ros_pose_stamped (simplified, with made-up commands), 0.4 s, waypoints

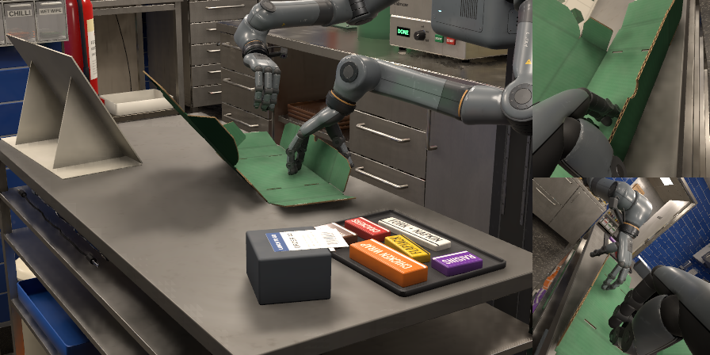R 509 -210 946, 14 34 -93, -1 94 34, 0, tips 16 39 123, 24 53 126, 6 52 125, -13 52 121. L 473 56 867, -11 9 -99, -81 56 14, 96, tips 17 13 122, 29 -106 124, 6 -108 125, -18 -107 121. Base. Camera 1138 1727 1404, -29 -91 -30, -95 31 -1
right_pose: {position: {x: 0.5089, y: -0.2101, z: 0.9463}, orientation: {x: 0.006, y: 0.982, z: 0.172, w: 0.072}}
right_gripper: {position: 0.0000}
right_thumb: {thumb_x: 0.0157, thumb_y: 0.0390, thumb_z: 0.1228}
right_index: {index_x: 0.0240, index_y: 0.0532, index_z: 0.1255}
right_middle: {middle_x: 0.0056, middle_y: 0.0516, middle_z: 0.1249}
right_ring: {ring_x: -0.0130, ring_y: 0.0515, ring_z: 0.1207}
left_pose: {position: {x: 0.4727, y: 0.0558, z: 0.8670}, orientation: {x: 0.463, y: -0.884, z: -0.065, w: 0.026}}
left_gripper: {position: 0.0960}
left_thumb: {thumb_x: 0.0171, thumb_y: 0.0130, thumb_z: 0.1218}
left_index: {index_x: 0.0290, index_y: -0.1058, index_z: 0.1236}
left_middle: {middle_x: 0.0056, middle_y: -0.1077, middle_z: 0.1246}
left_ring: {ring_x: -0.0180, ring_y: -0.1072, ring_z: 0.1206}
base: {forward: 0.0000, left: 0.0000, turn_left: 0.000}

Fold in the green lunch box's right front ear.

right_pose: {position: {x: 0.4276, y: -0.2302, z: 0.8984}, orientation: {x: -0.035, y: 0.960, z: 0.248, w: 0.126}}
right_thumb: {thumb_x: 0.0162, thumb_y: 0.0405, thumb_z: 0.1227}
right_index: {index_x: 0.0241, index_y: 0.0519, index_z: 0.1248}
right_middle: {middle_x: 0.0056, middle_y: 0.0510, middle_z: 0.1252}
right_ring: {ring_x: -0.0131, ring_y: 0.0523, ring_z: 0.1208}
left_pose: {position: {x: 0.4698, y: 0.0582, z: 0.8583}, orientation: {x: 0.462, y: -0.882, z: -0.082, w: 0.038}}
left_thumb: {thumb_x: 0.0170, thumb_y: 0.0125, thumb_z: 0.1221}
left_index: {index_x: 0.0288, index_y: -0.1057, index_z: 0.1239}
left_middle: {middle_x: 0.0056, middle_y: -0.1027, middle_z: 0.1257}
left_ring: {ring_x: -0.0175, ring_y: -0.1071, ring_z: 0.1207}
